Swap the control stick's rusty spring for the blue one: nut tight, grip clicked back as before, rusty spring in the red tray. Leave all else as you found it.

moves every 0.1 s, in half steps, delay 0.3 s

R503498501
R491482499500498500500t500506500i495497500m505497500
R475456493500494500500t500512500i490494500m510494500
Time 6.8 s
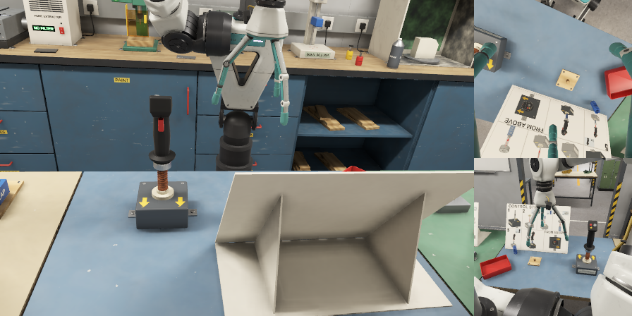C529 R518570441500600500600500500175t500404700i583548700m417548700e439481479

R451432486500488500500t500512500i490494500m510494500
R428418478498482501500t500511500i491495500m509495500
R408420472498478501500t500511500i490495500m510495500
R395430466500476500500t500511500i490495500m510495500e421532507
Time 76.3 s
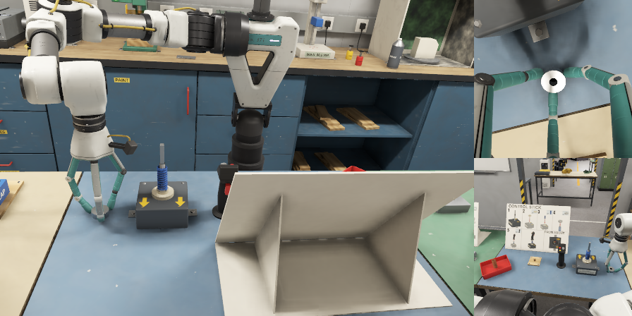C529 R435628412500600500437500422034t500477699i521512699m480512700e394542490

Rt500515496
hold
hold
R503472501
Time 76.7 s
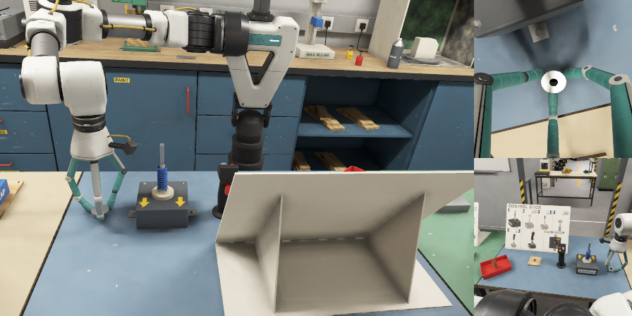C529 R435629412500600500437500422032t500478698i520512699m481511699e394542491

R503446501499498498500
R505418503499488498500
R504404505500474500500
R506390505501460502500e503470503
R507378502501452502500e506464500
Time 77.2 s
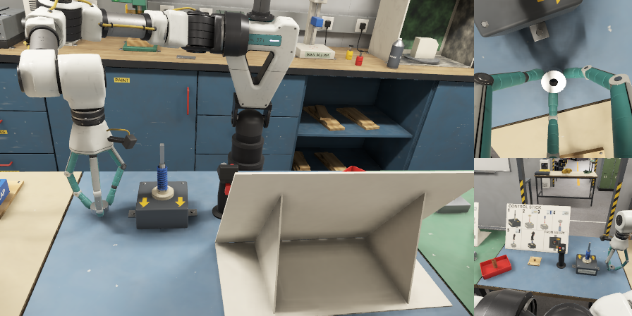C529 R435624412500600500438500422032t500478698i520512699m481511699e394541491

R507372502500448500500e510462497
R509372503500446500500e513460494
R521376506500442500500
R538382507501438502500
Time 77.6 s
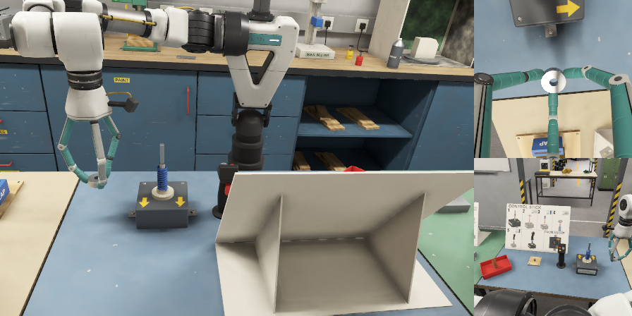C529 R435608412500600500454500411032t500478698i520512699m481511699e394537492

R568402510501436502500
R594426513501436502500
R614458517500440500500
R621478519500446500500e537478463
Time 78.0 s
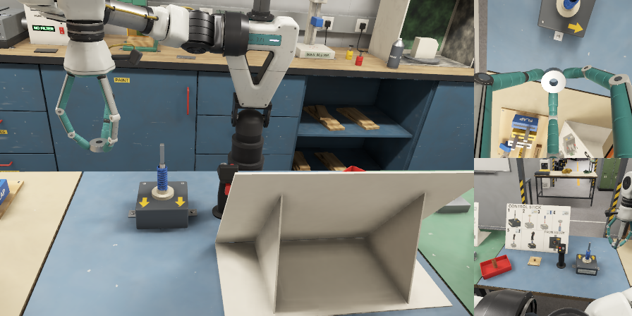C529 R439584413501600500491500400032t500478698i520512699m481511699e396529490

R610494518500456500500e536482466
R595500515502464499500i480487493
R564512511500476500500
R538520507499486498500
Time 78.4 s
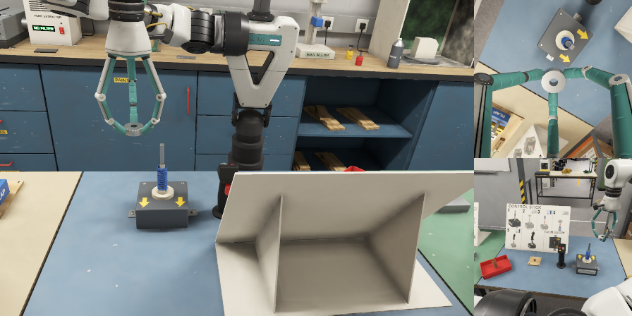C529 R458577415500600500526500403032t500478698i520512699m481511699e403524484

R516518505499494498500
R506510505
hold
hold
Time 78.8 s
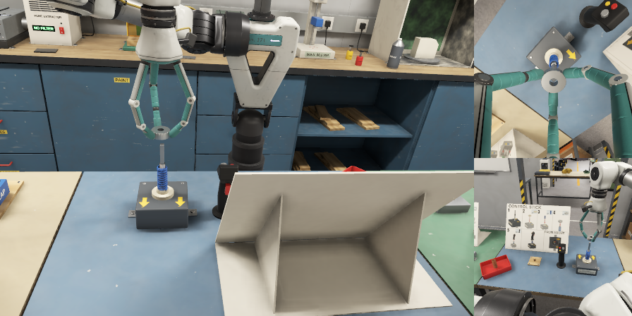C529 R468580416500600500539500408032t500478698i520512699m481511699e408523480

hold
R501504502
R501510502
R501516502
R501516502
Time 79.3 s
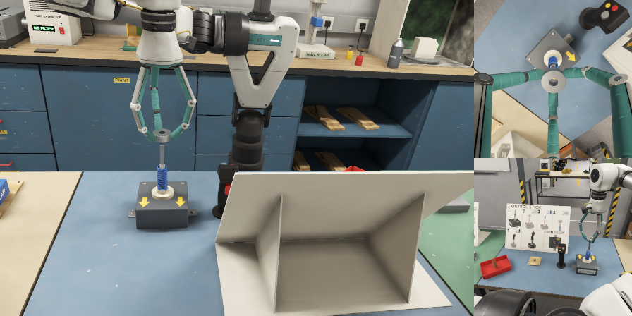C529 R469581417501600500540500408032t500478698i520512699m481511699e407523480

R503514501
R503512501
hold
R501502504
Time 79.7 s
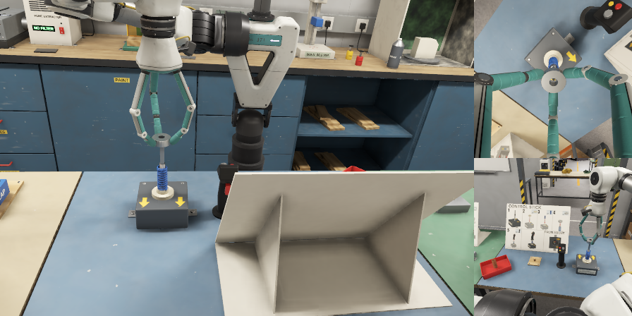C529 R468584416501600500540500408032t500478698i520512699m481511699e407525480

hold
hold
hold
R503514501
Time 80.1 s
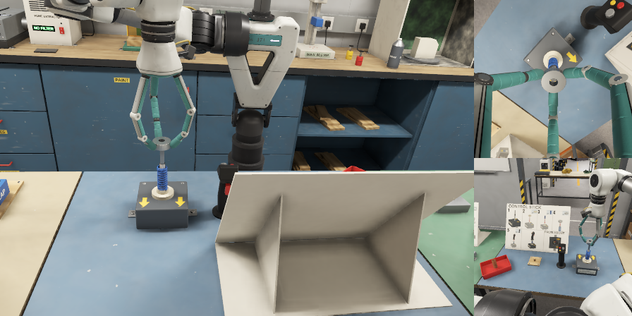C529 R468585416501600500540500408032t500478698i520512699m481511699e407525479

R504532501
R505546503501500502500t500514496i480486492
R503546503
R503536503
R503524503498508501500e493508504
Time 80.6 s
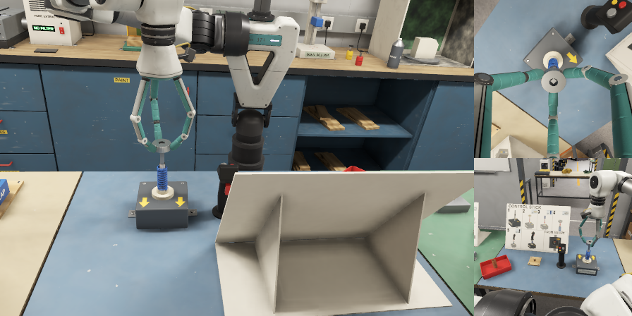C529 R468586416501600500540500408032t500478698i520512699m481511699e406526479

R503512501498548501500e499498503
R503504501500596500500e497494505
R503498503500632500500
R503498503500646500500i479489492m518488493
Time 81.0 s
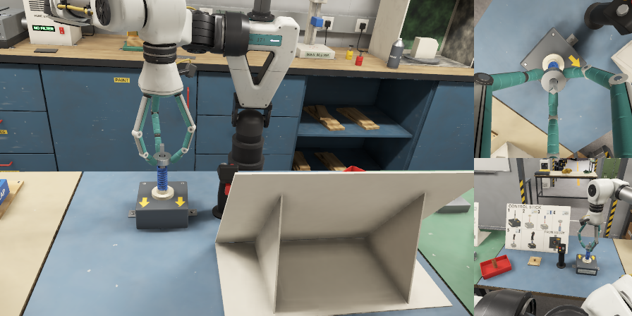C529 R469595417500600500539500408032t500478698i521511699m481511699e406529479

R503498503500648500500e499490504
R503498501500648500500
R503498501500650500500
R503498501500650500500e499492504
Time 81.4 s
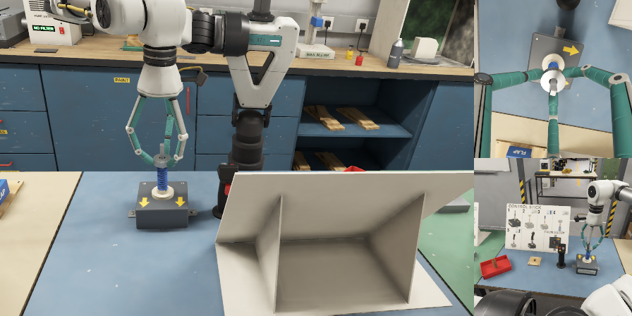C529 R469595417500600500475500403032t500478699i521511699m482511699e406528479

R503498501500650500500
R503498501498650501500
R503498501498650501500e499492504
R503498501500650500500
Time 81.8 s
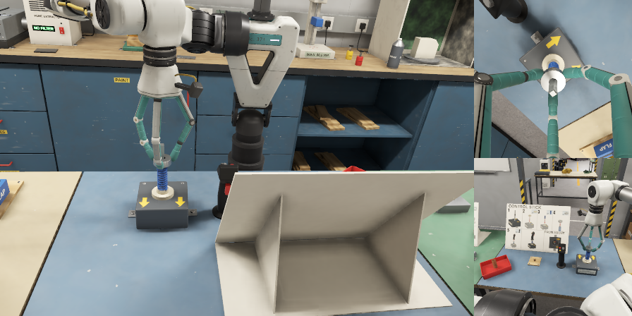C529 R469595417500600501414500449032t500478699i520511698m481511699e406526480

R503498501500650500500e500486506
R501498502500650500500
R501498502500650500500
R501498502500650500500e501490504
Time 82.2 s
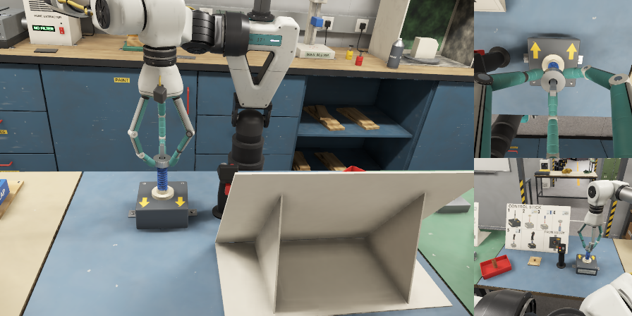C529 R469595417500600500410500544032t500478699i520511698m481511699e407524480

R501498502500650500500
R501498502501648502500e504482505
R501498502500648500500
R501498502500650500500
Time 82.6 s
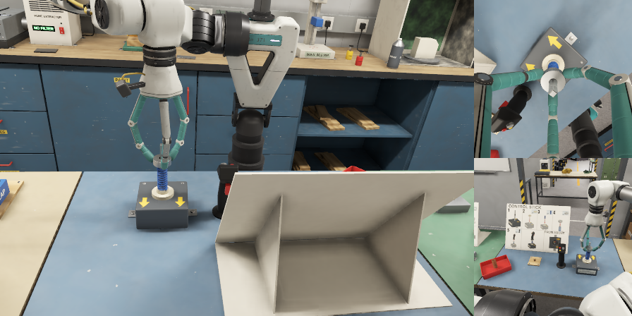C529 R469596417501600500478500598032t500478699i520511698m481511699e407521481

R501498504500650500500e498502501
R501498502500650500500
R501498502500650500500
R501498504500650500500t500511497i485490495m515491495
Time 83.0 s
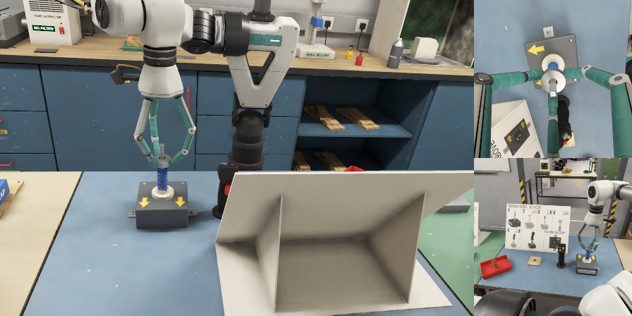C529 R469596416500600500561500579032t500478699i520511698m481511699e408518482

R503498503500650500500t500504500i495497499m505497499
R503498503500634500500t500499500i500501500m499500500e505486503
R503500503500550500500t500499500i501501500m499500500
R503500503500456500500t500498500i501501500m498500500
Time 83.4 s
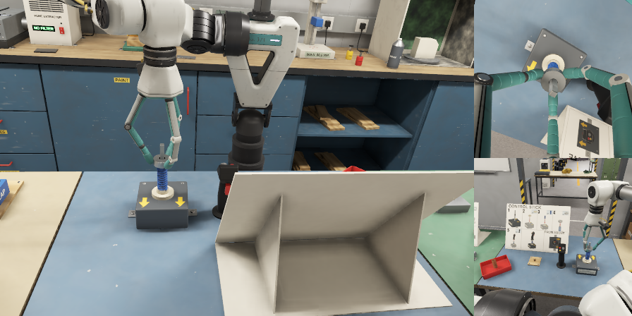C529 R469596416500600500600500502032t500478699i520511698m481511699e408518482

R501498502500384500500t500498500i502501500m498501500
R501498502500358500500t500497500i502501500m498502500e494520495
R501496502500350500500
R503496503500350500500t500498500i501501500m498501500
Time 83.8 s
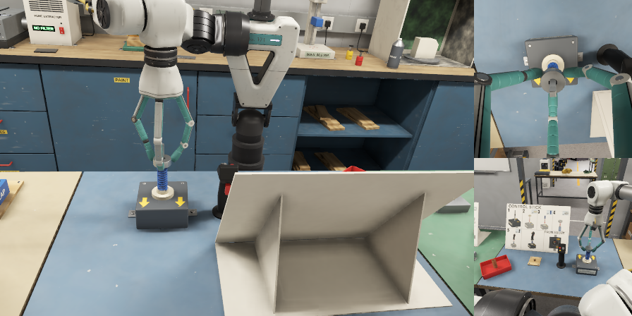C529 R469596417500600500593500462036t500475699i522512699m479512699e408516482

R503498503500348500500i502501500m498501500e496518495
R503498501500348500500t500499500
R503498501498348501500t500499500
R503498501498350501500
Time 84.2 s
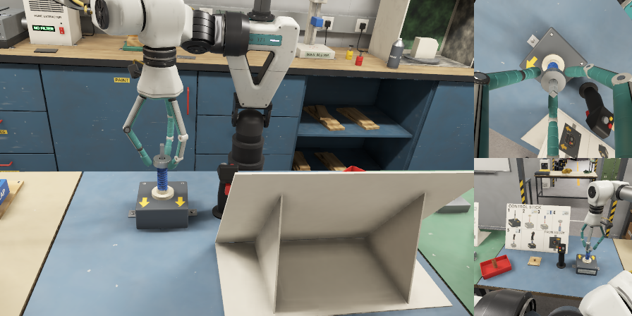C529 R469596416500600500589500545042t500472699i524513699m477514699e407520481

R501498504500350500500e495518497
R501496504500350500500
R503496501500348500500e496512499
R503498503498348501500
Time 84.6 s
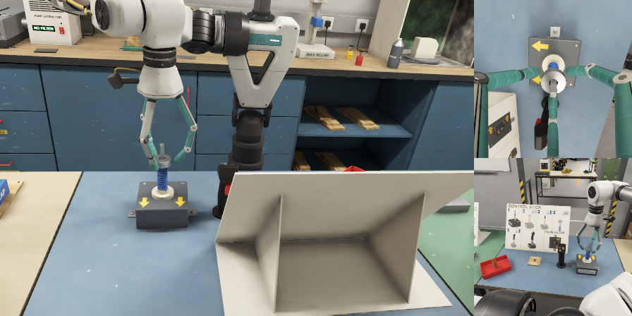C529 R469596416500600500520500598045t500471699i525514699m475514699e407523481

R503498503500348500500
R503498503500350500500e494516500
R501496502500350500500
R501498502500350500500e497510499
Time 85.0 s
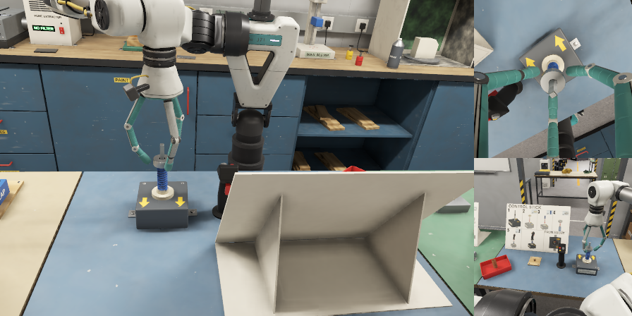C529 R469596416500600500436500577045t500471699i525514699m475514699e406525480

R501496502500348500500
R503498501500348500500
R503498503500348500500e496514499
R503498503500350500500
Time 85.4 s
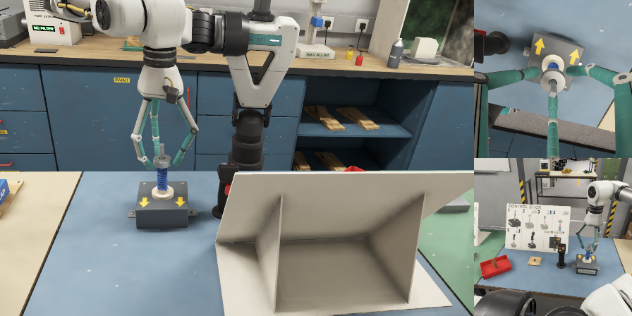C529 R469596416500600500400500498045t500471699i525514699m475514699e406527479

R503496503500350500500
R501498504500350500500t500502500i498499500m502499500e496510501
R501498502500350500500t500507500i494497500m504498500
R501496502500356500500t500509500i492495500
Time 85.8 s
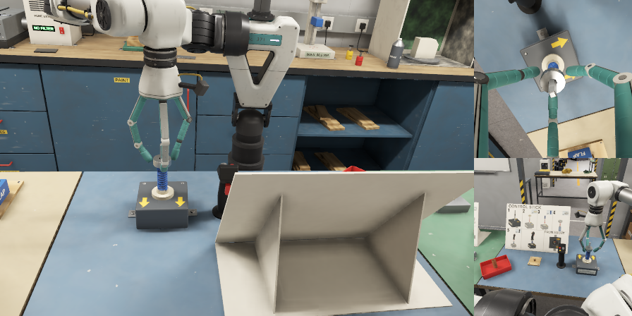C529 R469596416500600500440500420045t500471699i525514699m475514699e406529479

R503496501500398500500t500504500i497498500m504498500
R503498501500446500500t500499500i501501500m504498500
Rt500498500i502500500m504498500
Rt500505499i494496499m504498499
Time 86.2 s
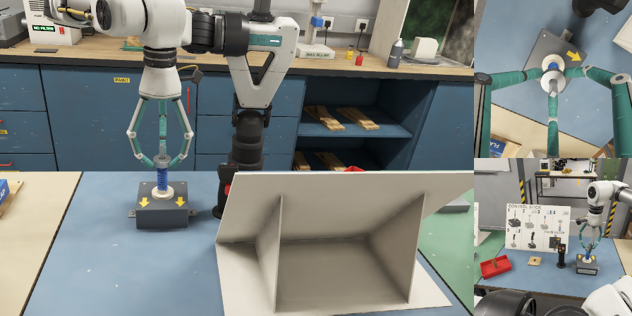C529 R469596417500600500513500401037t500475699i522513699m478513699e406530479

Rt500511497i487492496m510494496
R503496503500508500500t500509498i489493497m509495497
R503496503500550500500t500510497i488493496m511494496e501492502
R503496503500598500500t500511497i486492496m513493496
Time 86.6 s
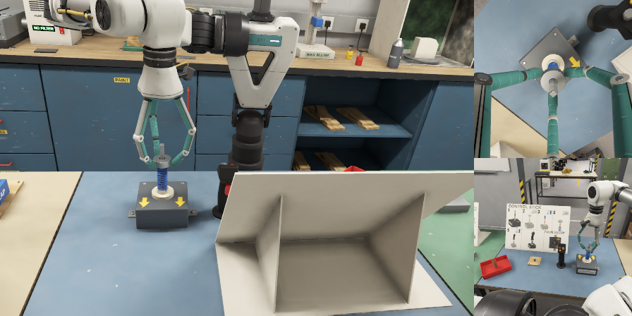C529 R469596416500600500546500411035t500476699i522513699m480511700e405531479

R503496503500634500500t500512497i484492495m514492495
R503498503500646500500
R503498501500650500500i484491495m515491495e497494505
R503496501500652500500t500512497i483491495
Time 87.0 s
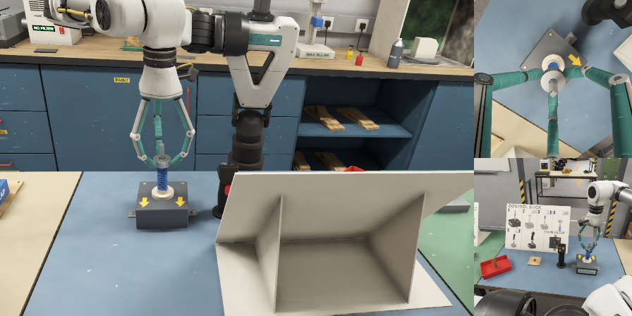C529 R469596416500600500523500403033t500477699i521512699m481511699e406530479

R503496501500652500500i483491494m516491494
R503498501500652500500t500514496i481491494m517490494e499490504
R503496501500652500500i480490493m519490493
R503496501501652502500t500515495
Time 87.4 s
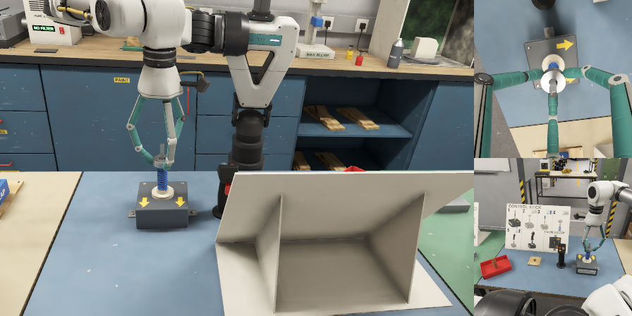C529 R469596417500600500449501414032t500478699i520512699m481511699e406529479

R503498501501650502500t500516495i479489492m521489492e501488504
R501498502501650502500
R501496502498650501500
R501496502498652501500
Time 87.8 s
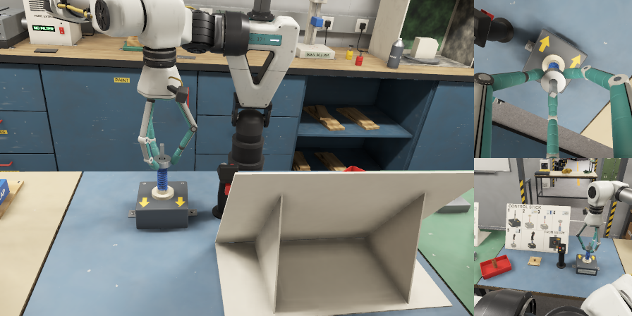C529 R469596417501600500400501498032t500478699i520512699m481511699e406527479

R501496502500652500500e499492504
R501496502500652500500
R501496504500652500500e500486506
R501496504500652500500
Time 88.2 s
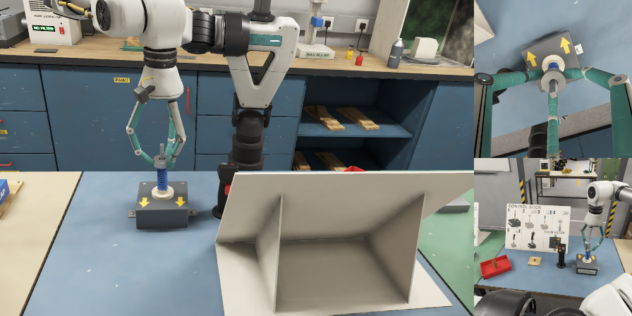C529 R469596416500600500435500576032t500478699i520512699m481511699e406525480

R501496504500652500500
R501498504500650500500e503486503
R501496504500650500500
R503496503500650500500
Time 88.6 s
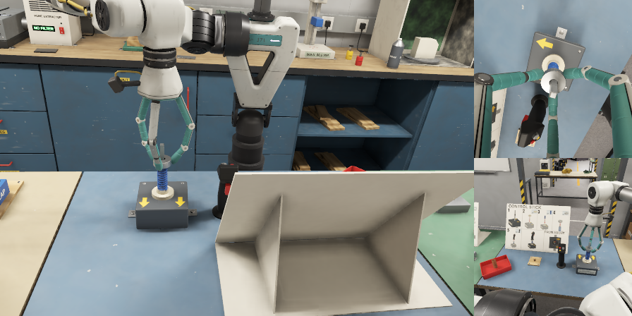C529 R469596416500600500520500598032t500478699i520512699m481511699e407523481

R503496503500652500500e505484503
R503496503500652500500t500512497i483492495m516492495
R503496503500652500500t500504499i494497499m505497499
R503496503500634500500t500499500i501500500m499500500e505486503
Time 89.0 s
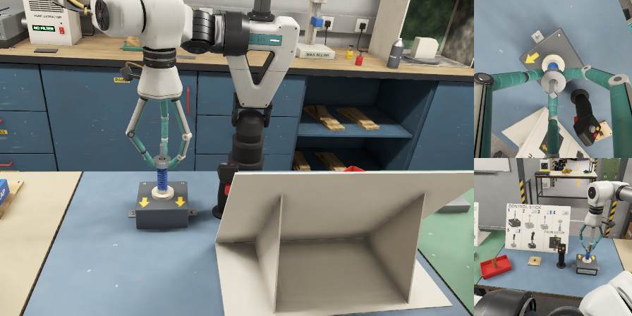C529 R469596416500600500583500556032t500478699i520512699m481511699e407520481

R503498501500552500500t500499500i501501500m499501500
R503498501500456500500t500498500i501501500m499501500
R503498501500386500500t500498500i501502500m498501500
R501498502500358500500t500497500i503502500m497502500e493518498
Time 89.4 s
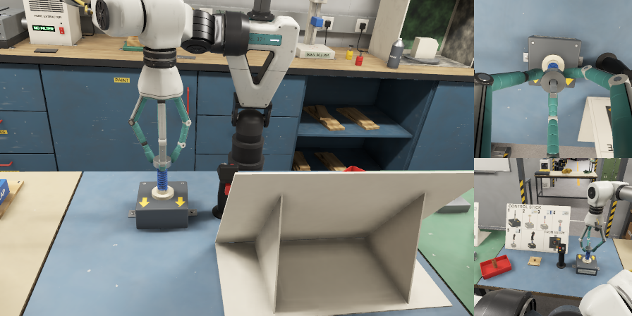C529 R469596416500600500592500461034t500477699i521512700m480512699e408517482

R501498502500350500500
R503496503500348500500t500498500m498501500
R501498504500348500500t500498500i501500500
R501498504498350501500i501500500m499500500e493520498
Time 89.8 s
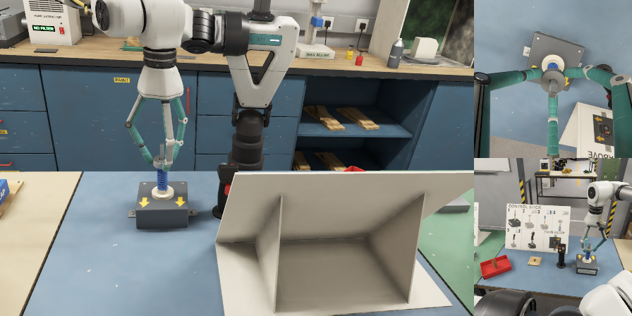C529 R469596416500600500600500491038t500475699i522514700m478513699e408519481

R501498502498350501500
R503496503498350501500i501500500
R503496503500348500500m499501500e497514497
R503498501500348500500
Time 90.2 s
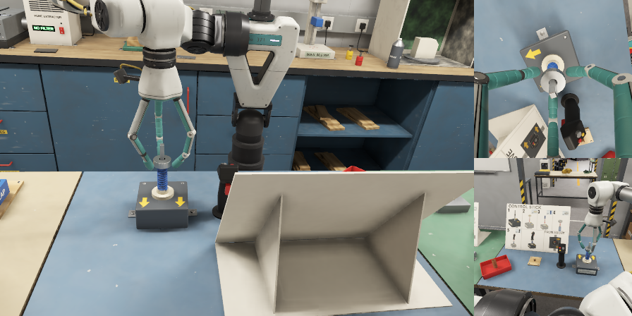C529 R469596416501600500560500580044t500471699i525515700m475514699e407522481

R503496501500348500500
R503498501498350501500e497516497
R501498504500350500500
R501498504500350500500
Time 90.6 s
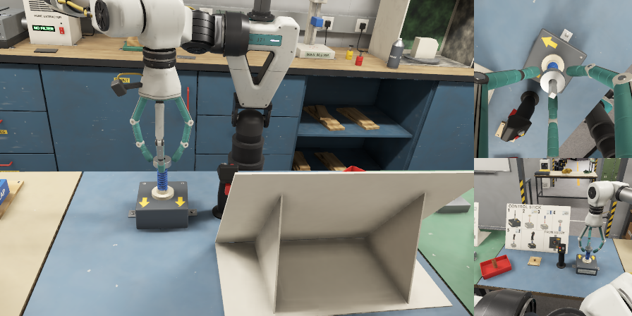C529 R469596416501600500475500597046t500471699i525515700m475515699e406524480

R501496504500348500500e497510499
R503498501500348500500
R503496501500348500500
R503498503500350500500
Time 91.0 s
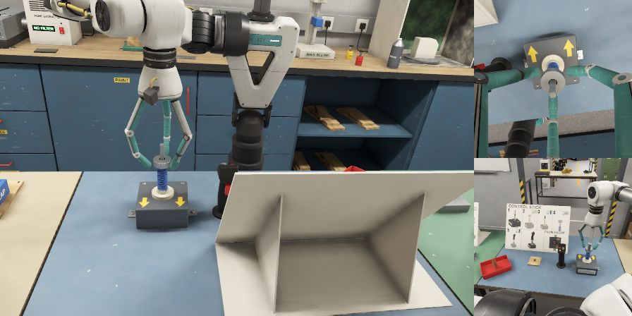C529 R469596417500600501409500541046t500471699i525515700m474515699e406526480

R501498502500350500500e496514499
R501498502500350500500
R503496501500348500500
R503498503500348500500t500502500i498498500m502499500e497512499
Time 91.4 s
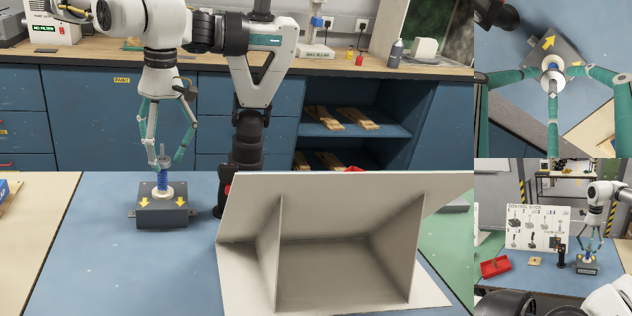C529 R469596416500600501411500454046t500471699i525515700m474515699e406528479

R503498503500348500500t500507500i496497500m507496500
R501496504500358500500t500509500i496497500m509495500
R501496504500400500500t500504500i495498500m504497500
R503498501500448500500t500498500i495498500m500500499
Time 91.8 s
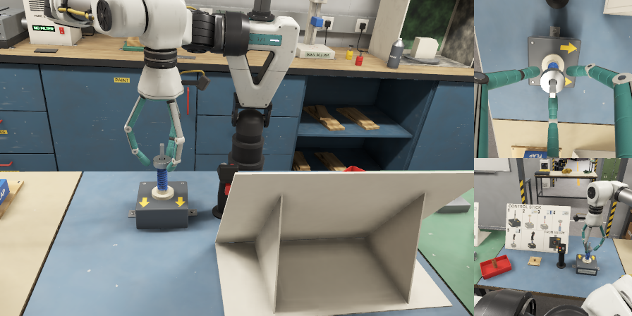C529 R469596416500600500480500402045t500471699i525515700m474515699e406530479

R503498501500482500500t500503499i494497498m507498498
Rt500511497i489492496m515494496
Rt500513497i486491495m517491495
Ri486491495
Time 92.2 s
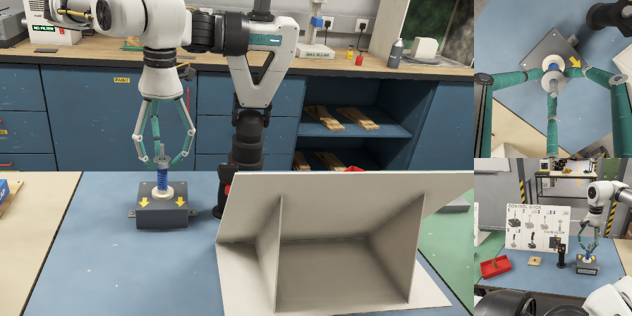C529 R469596417500600500542500409035t500477699i521513700m479511700e405531479

R503498501500508500500i485491495e499496503
R503498501500550500500e497492505
R503498501500598500500
R503498503500634500500
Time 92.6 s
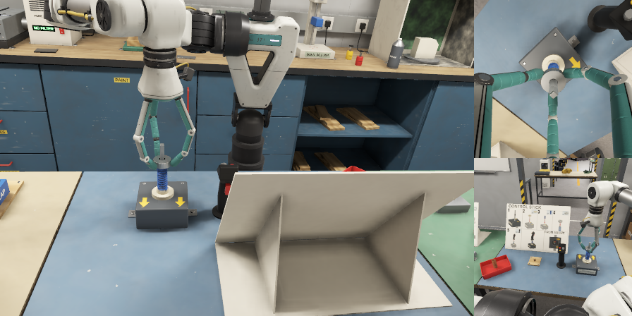C529 R469596417500600500545500411033t500478699i520512699m480511699e405531479

R503498503500646500500i484493495e501494502
R503498501500650500500
R503498501500650500500
R503498501500652500500e497494505
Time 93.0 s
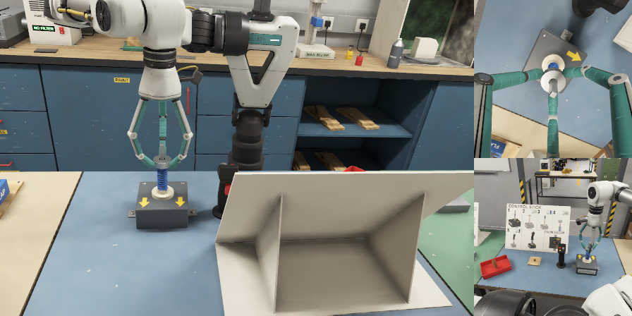C529 R469596416500600500502500400032t500477699i521511699m481511699e406530479

R503498501500652500500
R503498501498652501500i484494495
R503498501500652500500t500513496i482493494m517490494e499490504
R503498501500652500500t500514496i480492493m519488493
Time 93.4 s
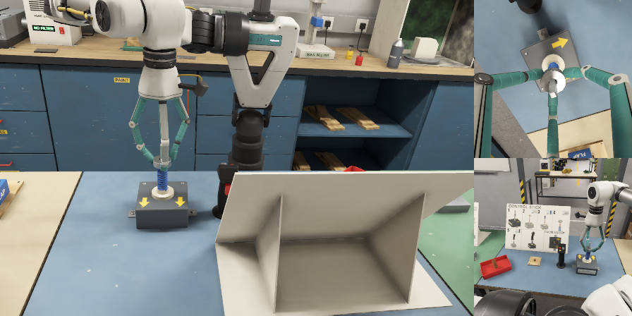C529 R469596417500600501431501427032t500478699i520511699m481511699e406529479

R501498502500650500500t500516495i478490492m522487492
R501498502501650502500t500514496i481491494m520489493e501488504
R501498502501650502500t500510498i485493496m516491495
R501496502501652502500
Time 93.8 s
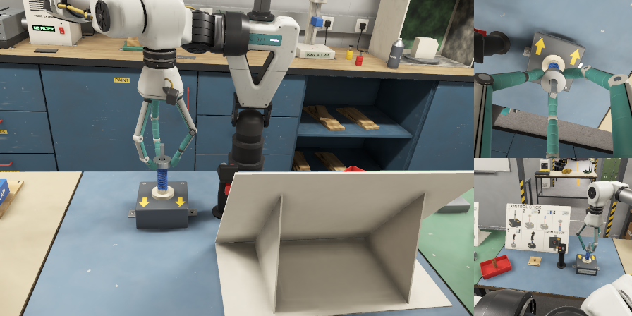C529 R469596417501600500400500509032t500478699i520512699m480511699e406526480

R501498502500652500500t500512497i483492495m518490494
R501498502498652501500i484493495m517491494e500486506
R501498504500652500500t500511497i485493495m516491494
R501498504500652500500t500512496i483492494m518490493
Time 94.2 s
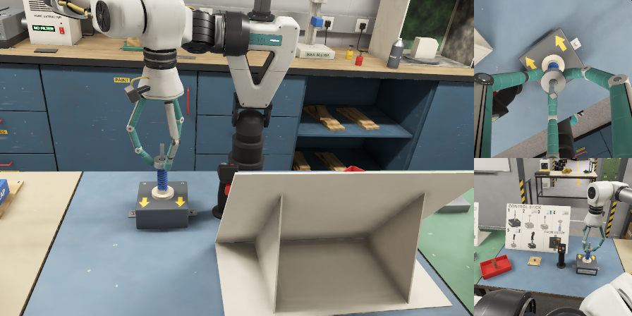C529 R469597416500600500454500589032t500478699i520512699m480511699e406524480

R501498504500652500500t500510497i485493495m516491494
R501498504500650500500i485494495e503488503
R503496503500650500500t500512497i483492495m519490494
R503498503500650500500t500514496i481491494m521489493
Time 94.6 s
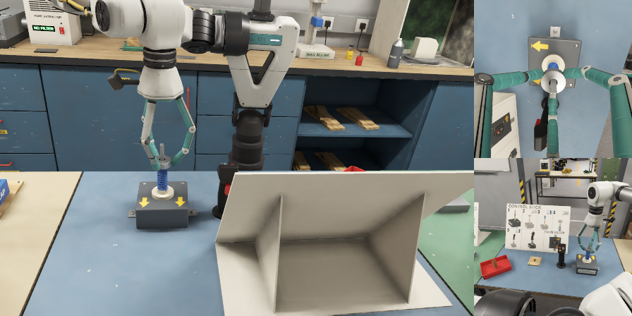C529 R469597416500600500541500591032t500478699i520512699m480511699e407522481

R503498503500652500500t500509498i488495497m513493496e505484503
R503498503500652500500t500503499i496498499m504498499
R503498503500636500500t500499500i500501500m499500500
R503498501500552500500t500499500i501501500m499500500
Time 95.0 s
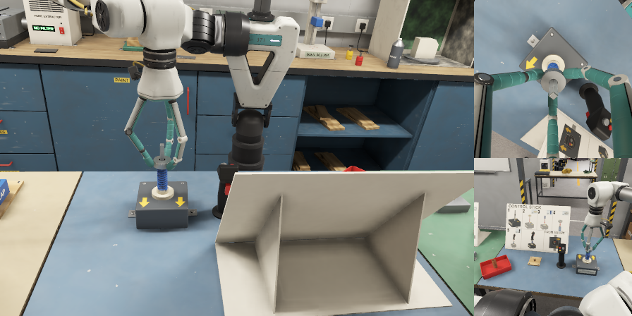C529 R469597416500600500597500525032t500478699i520512699m480511699e407520481

R503498501500456500500t500498500i501501500m498501500e497508499
R503496501500384500500t500498500i502501500m498501500
R501496502500358500500t500496500i503502500m497502500
R501496502500350500500e493518498
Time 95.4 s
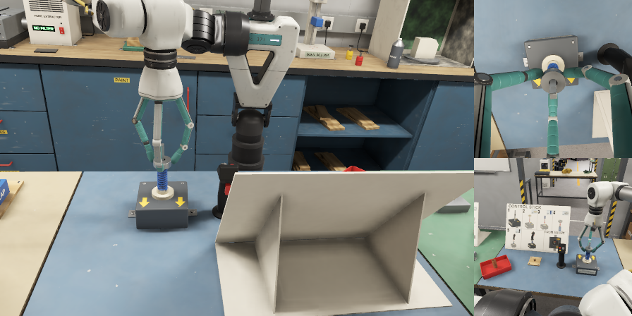C529 R469597417500600500588500453036t500476699i521513700m479512699e408517482

R501498504500350500500i502501500
R503498503500348500500t500499500m499501500
R503498503500348500500i501500500
R503498501500348500500e497514497
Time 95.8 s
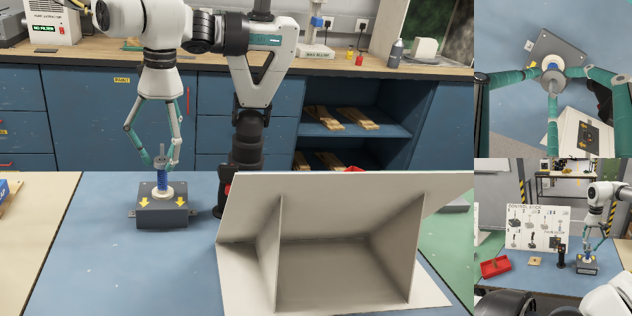C529 R469597416500600500597500524043t500472699i524515700m476513699e407520481

R501498502498350501500t500499500
R501496504498350501500
R503498503498350501500
R503498501500348500500e495518497
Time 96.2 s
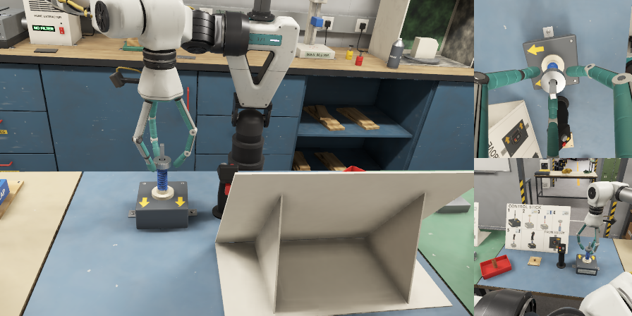C529 R469597416501600500541499591045t500471699i525515700m475514700e407523481

R503498501500348500500
R501496502500348500500
R501496504500350500500e497510499
R501498502500350500500
